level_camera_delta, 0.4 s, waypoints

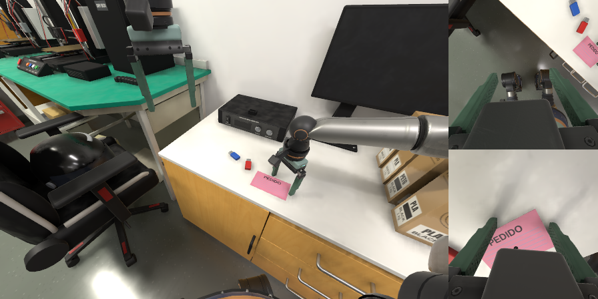R 208 455 342, 2 100 1, 43 0 -90, 80. L -117 154 334, 0 100 0, 97 0 25, 80. Camera 468, 0 66 75, 100 0 0

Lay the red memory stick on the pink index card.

R455500457499500500500 L500500500
